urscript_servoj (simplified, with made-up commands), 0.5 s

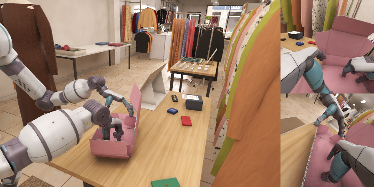R joints 80 34 -60 94 64 -59 -20, 772 -38 24, 11 -5 -99, 42 91 0, 33, tips 21 21 153, 21 95 155, 9 54 93. L joints 45 21 -10 108 40 -65 42, 765 114 84, 12 -68 -72, -99 -14 -3, 119, tips 22 28 144, 31 -135 150, 5 -138 150. Torso joints 418. Base. Camera 885 -743 581, 0 92 -38, 100 1 4
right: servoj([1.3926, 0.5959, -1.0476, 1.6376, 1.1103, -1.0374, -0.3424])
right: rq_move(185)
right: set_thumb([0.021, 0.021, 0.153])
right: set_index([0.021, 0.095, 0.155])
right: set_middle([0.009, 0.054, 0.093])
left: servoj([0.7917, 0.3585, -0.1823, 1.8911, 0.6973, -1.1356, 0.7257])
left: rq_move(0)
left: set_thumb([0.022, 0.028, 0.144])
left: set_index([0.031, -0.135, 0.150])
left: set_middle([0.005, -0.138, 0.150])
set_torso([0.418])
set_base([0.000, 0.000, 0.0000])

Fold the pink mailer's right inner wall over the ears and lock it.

right: servoj([1.3826, 0.5925, -1.0504, 1.6247, 1.1115, -1.0220, -0.3550])
right: rq_move(218)
right: set_thumb([0.023, 0.027, 0.153])
right: set_index([0.021, 0.094, 0.156])
left: servoj([0.7997, 0.3576, -0.1833, 1.8769, 0.7009, -1.1308, 0.7193])
left: set_thumb([0.021, 0.023, 0.145])
left: set_index([0.029, -0.130, 0.152])
left: set_middle([0.006, -0.136, 0.150])
set_base([0.000, 0.000, 0.0001])
